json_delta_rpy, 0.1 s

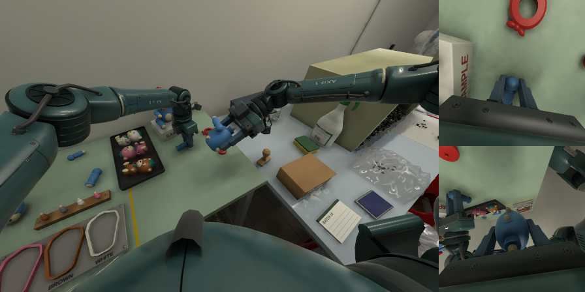R 429 -68 157, -22 84 -50, -97 -25 -1, 62. L 584 43 13, 0 0 -100, -84 -54 0, 28. Base. Camera 109 -13 451, 70 -12 -71, -17 -99 0

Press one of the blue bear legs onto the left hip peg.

{"right": {"grip": 0.47}, "left": {"grip": 0.00}}
